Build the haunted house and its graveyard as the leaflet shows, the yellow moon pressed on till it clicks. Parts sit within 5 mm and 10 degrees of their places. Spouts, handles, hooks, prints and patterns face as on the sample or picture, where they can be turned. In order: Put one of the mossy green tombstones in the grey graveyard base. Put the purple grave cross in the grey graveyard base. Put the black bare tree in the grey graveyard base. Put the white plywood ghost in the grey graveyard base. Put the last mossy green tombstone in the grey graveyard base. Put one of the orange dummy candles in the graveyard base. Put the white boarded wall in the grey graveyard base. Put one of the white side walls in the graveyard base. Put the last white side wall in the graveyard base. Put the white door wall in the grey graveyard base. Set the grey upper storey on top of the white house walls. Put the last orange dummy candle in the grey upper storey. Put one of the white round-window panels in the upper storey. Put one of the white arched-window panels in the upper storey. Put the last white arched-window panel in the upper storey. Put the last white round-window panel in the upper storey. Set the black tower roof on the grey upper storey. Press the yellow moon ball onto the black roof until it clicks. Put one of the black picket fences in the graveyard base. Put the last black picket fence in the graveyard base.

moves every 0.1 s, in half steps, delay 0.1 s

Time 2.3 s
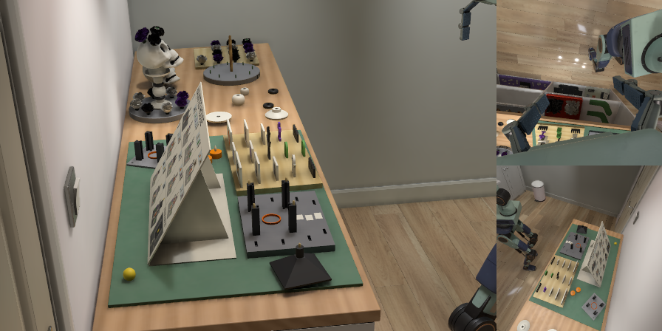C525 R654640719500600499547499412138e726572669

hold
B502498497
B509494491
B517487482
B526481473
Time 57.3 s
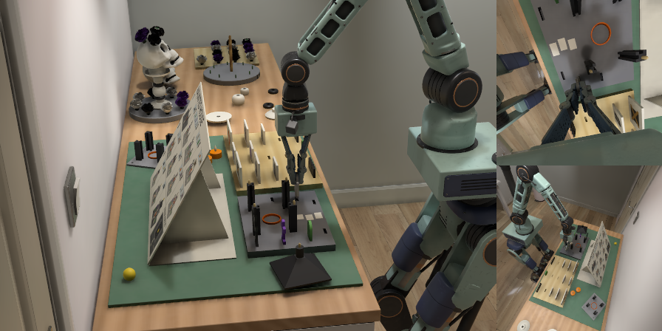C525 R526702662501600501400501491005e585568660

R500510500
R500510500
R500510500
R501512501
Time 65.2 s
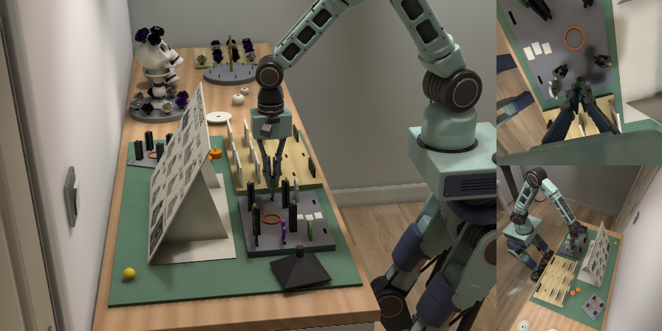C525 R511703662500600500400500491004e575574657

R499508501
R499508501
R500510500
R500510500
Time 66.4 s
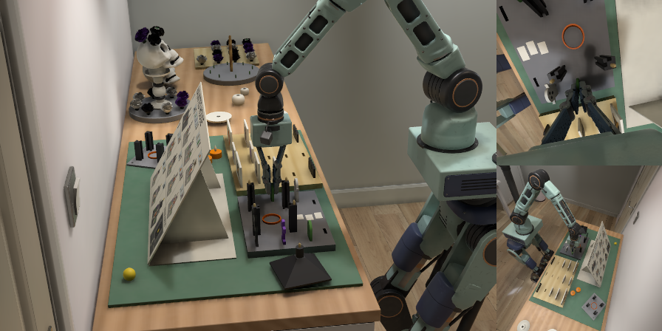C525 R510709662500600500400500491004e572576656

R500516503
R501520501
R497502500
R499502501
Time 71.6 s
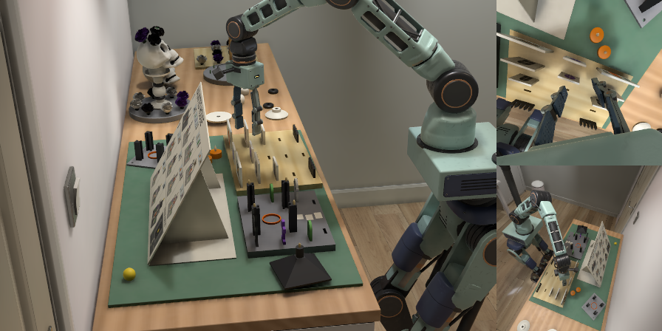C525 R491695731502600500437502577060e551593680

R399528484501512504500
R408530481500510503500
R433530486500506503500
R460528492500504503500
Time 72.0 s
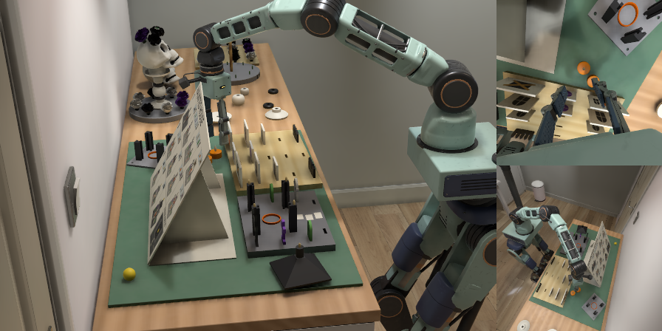C525 R470701728501600500443501582060e540610683

R483516498
hold
hold
hold
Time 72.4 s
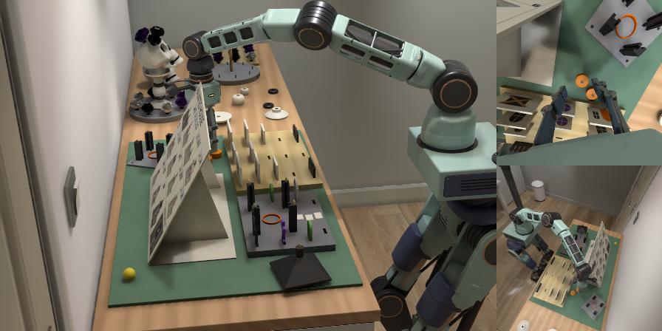C525 R467705727501600500444501583060e539612684

hold
R500510503
R497522506
R496536507
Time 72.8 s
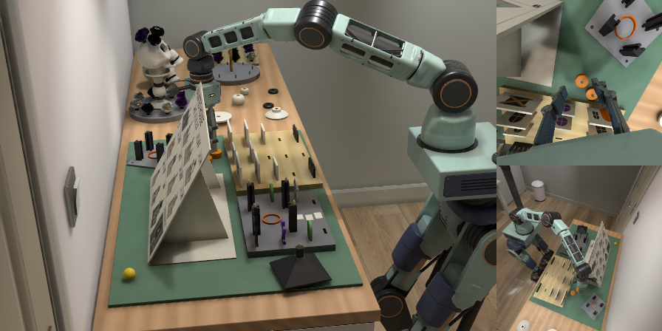C525 R467706728500600500444500583060e539613684

R496544507
R499540504
R500528503501500501472
R500514500
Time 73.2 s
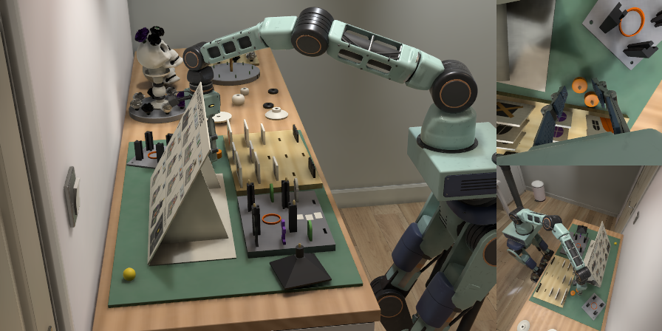C525 R466714729500600500444500583060e537617685

hold
R500502500
hold
R500500500500500500495
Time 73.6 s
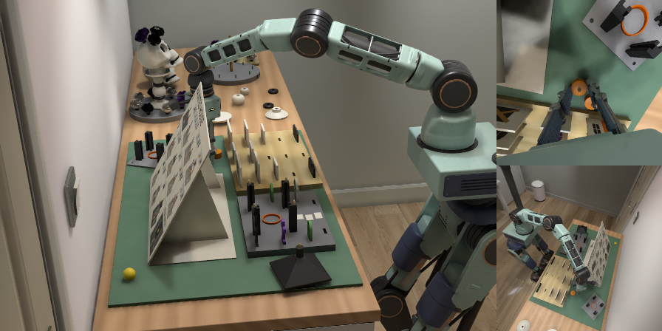C525 R466715729500600500444500583035e537618685

hold
R500498500
R500488500
R501470499
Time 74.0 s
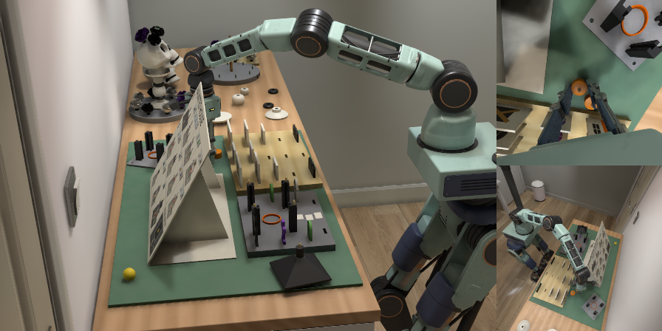C525 R466715729500600500444500583034e537617685

R506444497500498500500
R511422494500494500500
R525408488499492499500
R538406481499492499500
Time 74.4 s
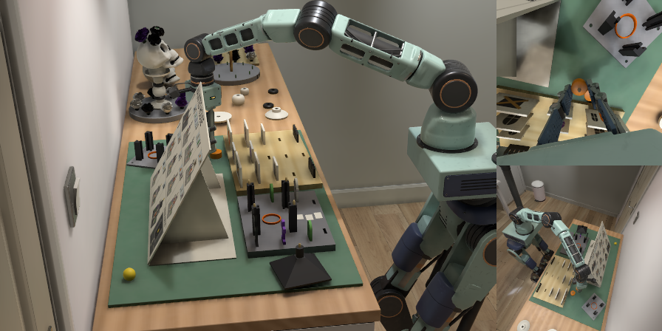C525 R468702728499600500442499581034e542607683

R552410472500492500500
R560420463501490499500
R568430455500490497500
R571440449500490497500
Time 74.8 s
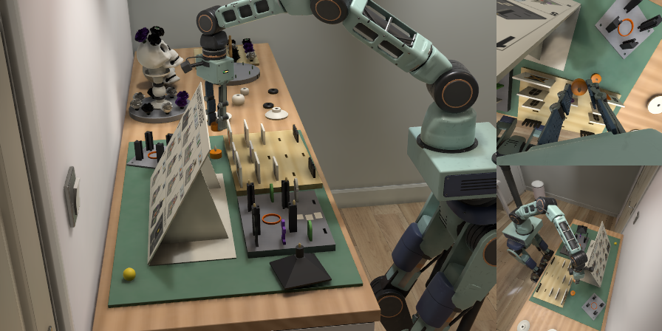C525 R479683721499600501437499577034e554589675

R571450443500488497500
R572456434500488497500
R569468425500488497500
R565476418500486497500
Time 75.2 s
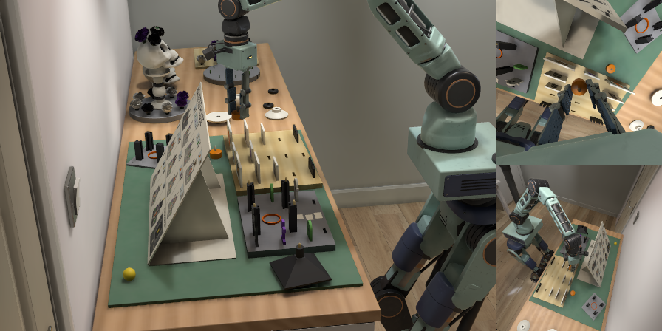C525 R496672705499600501429499571034e571574667

R559484413499486496500
R553492407497486497500
R542502404499486499500
R535510400499488499500
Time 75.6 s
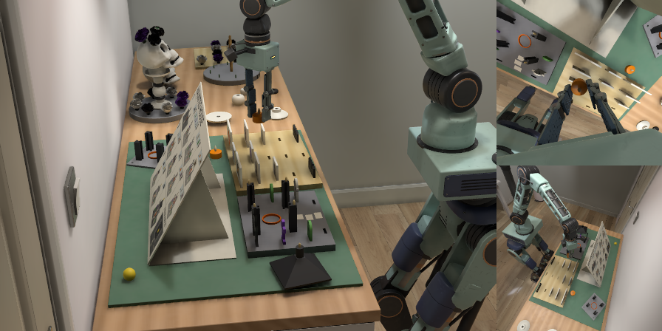C525 R507670688500600500423500564034e586567663

R525518399499488499500
R518526398499486499500
R508534399500488500500
R504544401500488500500
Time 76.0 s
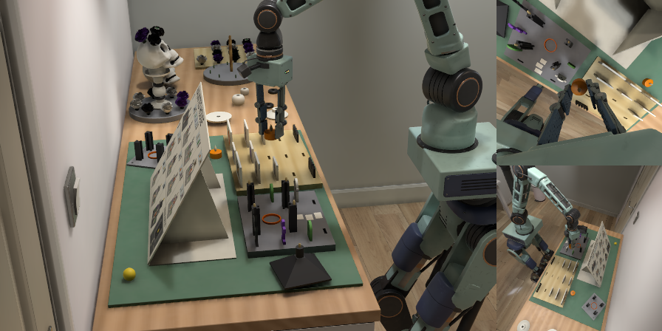C525 R512675664500600500417500555034e590566658

R498552407499488499500
R495560412497488500500
R491570420499490501500
R490580432499490501500
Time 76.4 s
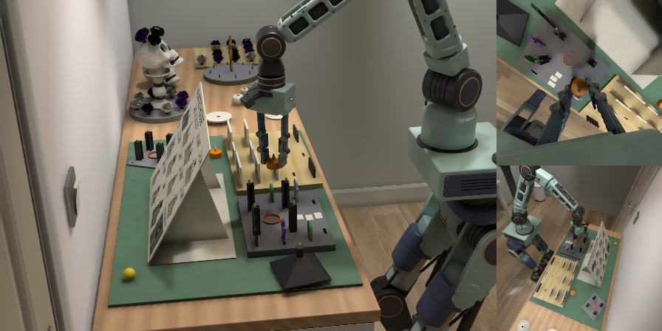C525 R511686647501600500412501548034e584571649

R489582451499492501500
R494580469499494501500
R498560484499496501500
R500538494
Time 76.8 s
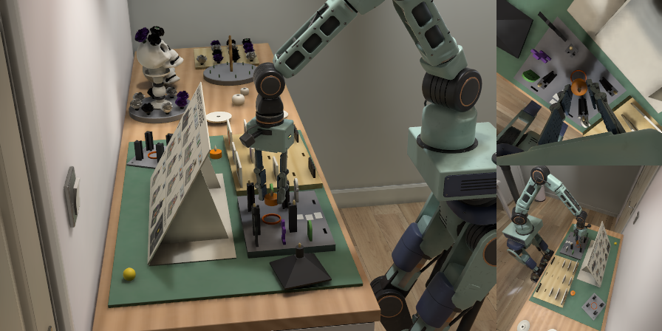C525 R510704637501600501410501543034e575577643

R500516500500498500500
hold
hold
R500500500
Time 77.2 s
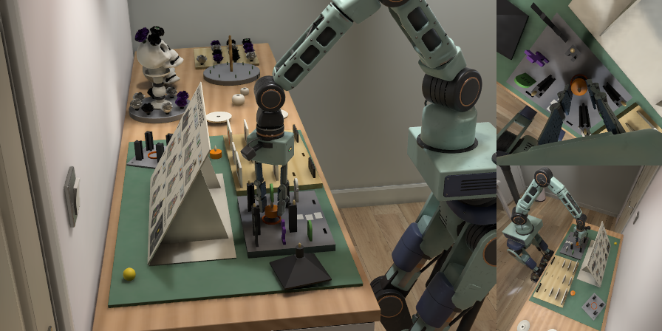C525 R509707637501600500409500543034e574578642

R497504500
R497506500499500501500
R499508499
R500510500
R500510500
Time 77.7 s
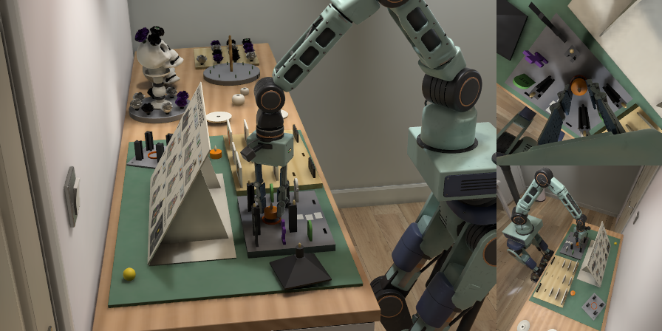C525 R509709637500600500409500542034e573579642

R500510500
R500510500
R500510500
R499508501
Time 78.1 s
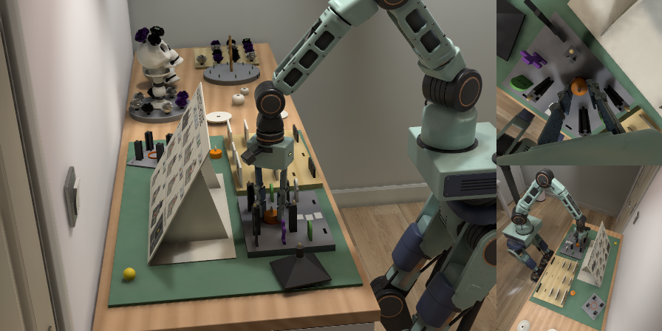C525 R509711636500600500410500543034e572580642

R499510501
hold
R500500500
hold
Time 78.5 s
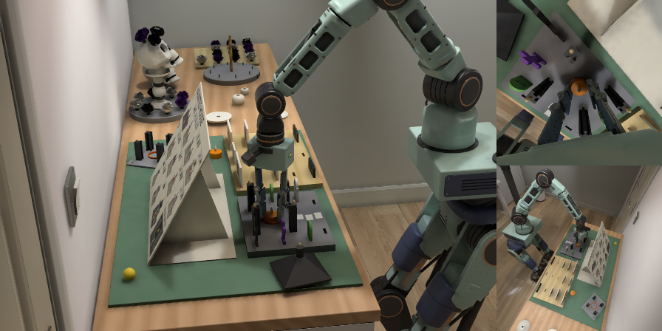C525 R509711636500600500409500543034e572580642

hold
hold
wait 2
R499500501500500500514
hold
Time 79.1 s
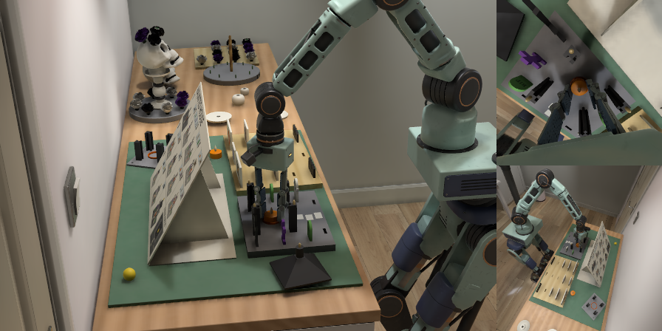C525 R509711637500600500409500543035e572580642

hold
hold
hold
hold
R500494500
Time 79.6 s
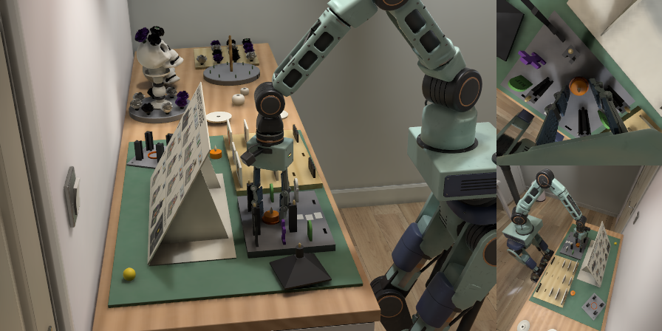C525 R509711637500600500409500543049e572580642

R500480500
R501460501
R503438503
R506424517500496500500
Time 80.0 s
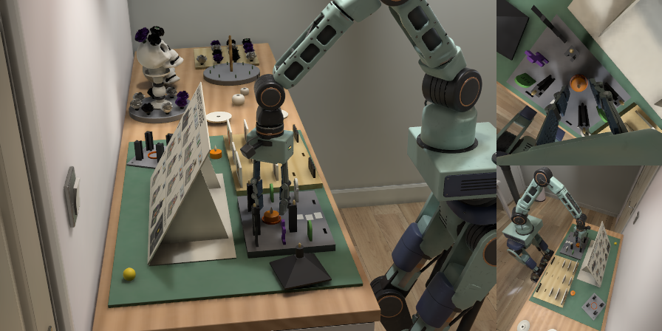C525 R509701637500600500409500542049e577576644

R509418542500492500500
R511428569500488500500
R507446588501484499500
R499464599501482499473
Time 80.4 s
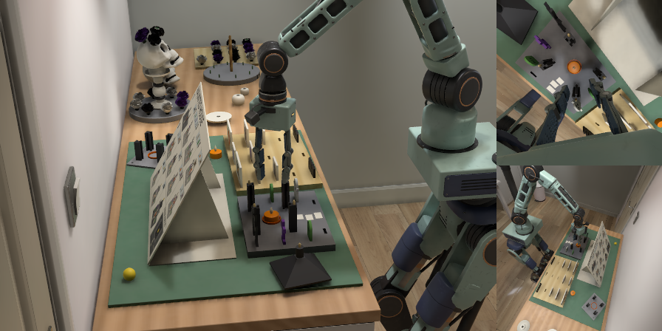C525 R511687650499600500406499534049e585569653

R491476605501480499500
R479490602501478499500
R465498600501474499500
R451508597503472500500
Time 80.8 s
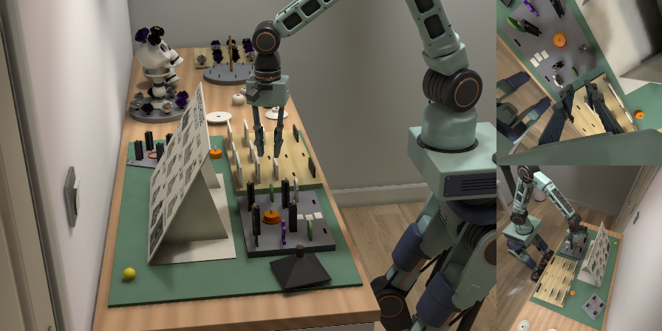C525 R506684675500600500401500515022e582569661

R442516589501470501500
R438526576500470500500
R436534566501472501500
R449536545501478501500
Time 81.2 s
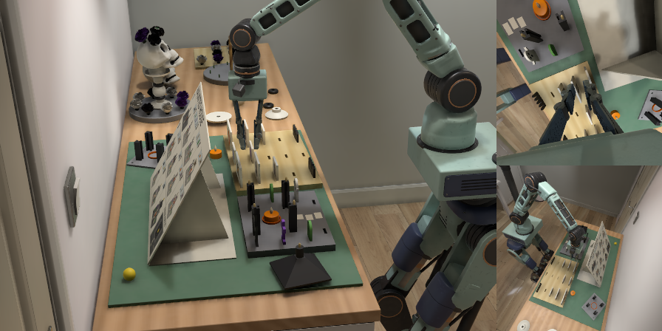C525 R493690691500600500400500494022e568577667

R469530523501486501500
R486520509501492501500
R496508501
hold
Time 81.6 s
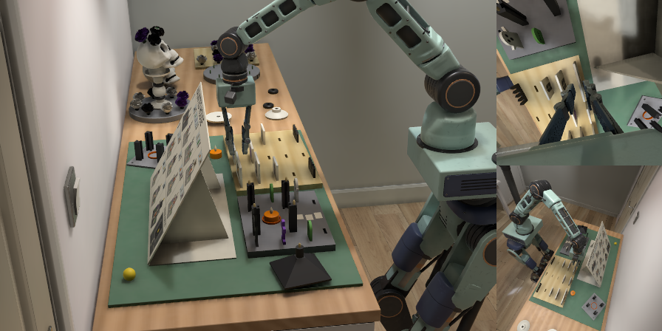C525 R490694693500600500401500489022e562581668

hold
R500500500
R500506500
R500514503
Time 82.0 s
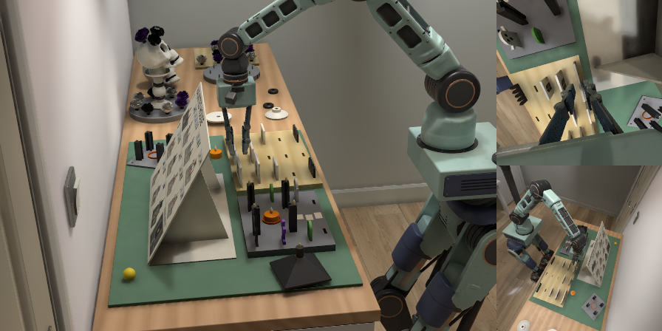C525 R490694693500600500401500489022e563581668

R500528503
R500542503
R499544501
R500534500
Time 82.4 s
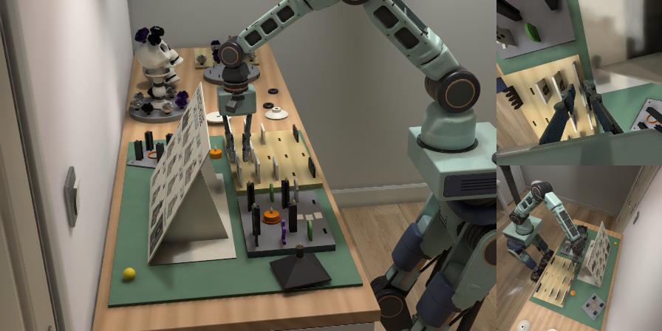C525 R490703694500600500401500489022e559584669

R500520500500500500478
hold
R500504500
hold
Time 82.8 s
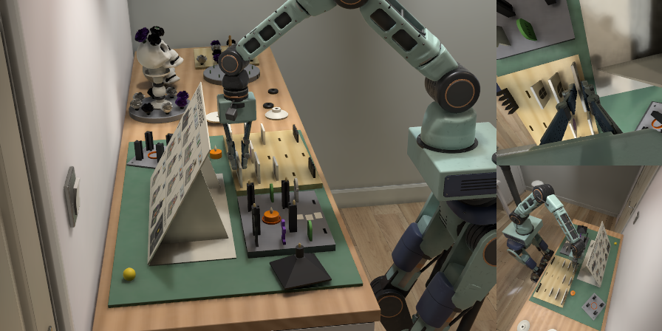C525 R490705694500600500401500489005e558585669

hold
hold
hold
R500488500
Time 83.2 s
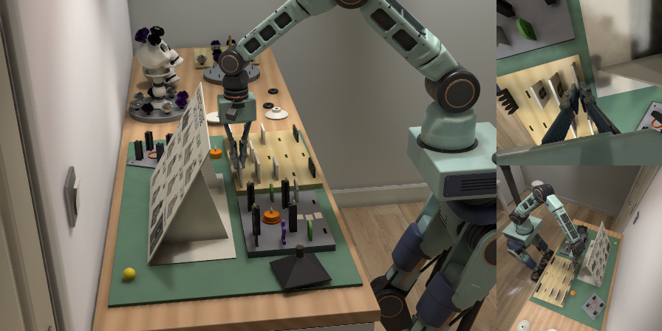C525 R490705694500600500401500489004e558585669

R501474499
R504456496
R510444487
R525438468
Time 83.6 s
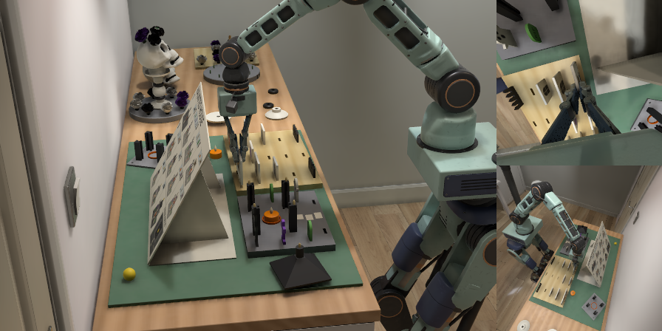C525 R492695692500600500401500489004e562581668

R541438448
R547444431
R545452421
R538462414499502499500
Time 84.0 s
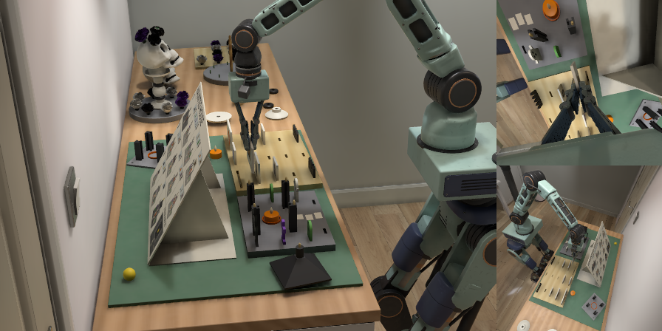C525 R500684679499600501401499489004e576572663

R529466409
R518470406
R508476399
R495482398500502500500
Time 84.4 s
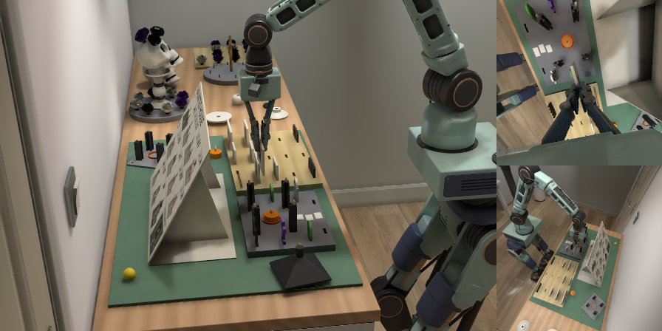C525 R504677655500600500401500490004e583569658

R484490401
R477502409
R474512423499500499500
R481518451
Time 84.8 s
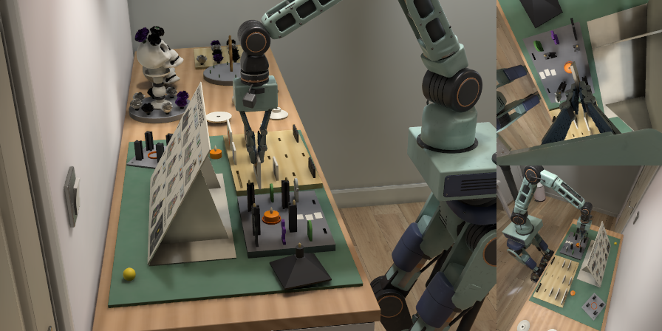C525 R499678637501600501400501491004e579573651

R490520476
R496512493
hold
hold
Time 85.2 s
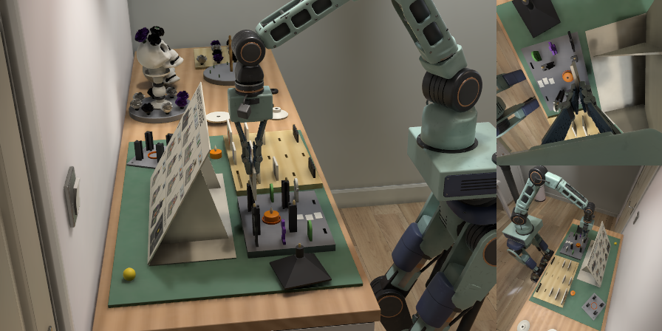C525 R498680636500600500400500491004e577574649

hold
R501504501
R500508503500502500500
R499510501
R499510501
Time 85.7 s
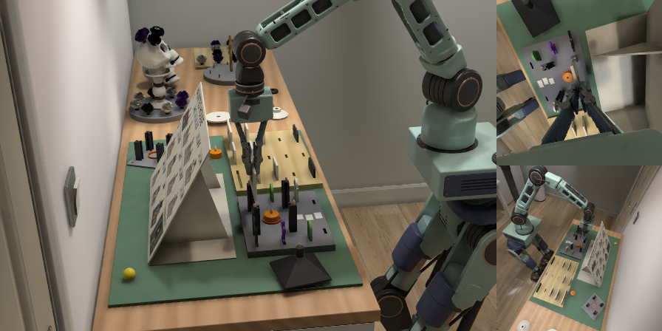C525 R498681636500600500400500492004e577575649

R500510500
R500510500
R500510500
R500508500
